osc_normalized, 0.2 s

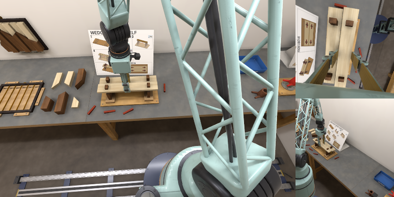R 526 293 141, 0 0 -100, -100 1 0, 57. Base. Camera 47 205 780, 51 -4 -86, -7 -100 0

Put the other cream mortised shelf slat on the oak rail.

[0.000, 0.000, -0.031, 0.000, 0.000, 0.000, 0.46, 0.000, 0.000, 0.000]
